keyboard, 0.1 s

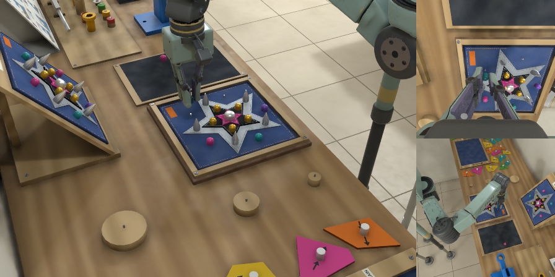R -46 615 859, 0 100 0, 91 0 41, 12. Base. Camera 681, -1 65 76, 100 2 0

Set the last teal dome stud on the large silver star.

> f7 x4
